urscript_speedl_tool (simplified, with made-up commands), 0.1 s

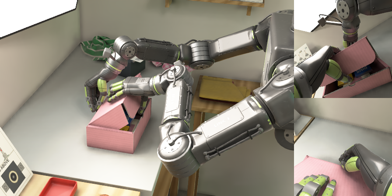R -143 791 1350, 6 86 -51, -92 24 30, 0, tips 16 47 121, 22 56 126, 5 50 125, -13 51 122, -27 53 109. L -44 745 1310, -36 90 23, 88 41 -22, 87, tips 15 6 124, 21 -94 126, 4 -97 125, -12 -96 122, -28 -95 107. Base. Camera 856, 1 48 87, 100 -3 0

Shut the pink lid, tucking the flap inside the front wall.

right: speedl(in_tool([0.000, 0.000, 0.000, 0.00, 0.00, 0.00]), a=5)
right: rq_move(255)
right: set_thumb([-0.006, 0.010, 0.001])
right: set_index([0.000, 0.000, 0.000])
right: set_middle([0.000, 0.000, 0.000])
right: set_ring([0.000, 0.000, 0.000])
right: set_little([0.000, 0.000, 0.000])
left: speedl(in_tool([-0.006, 0.017, 0.016, -0.35, -0.01, 0.01]), a=5)
left: rq_move(47)
left: set_thumb([0.001, -0.051, 0.003])
left: set_index([0.000, 0.030, 0.007])
left: set_middle([0.000, 0.016, 0.001])
left: set_ring([0.000, 0.000, 0.000])
left: set_little([0.000, 0.000, 0.000])
set_base([0.000, 0.000, 0.00])
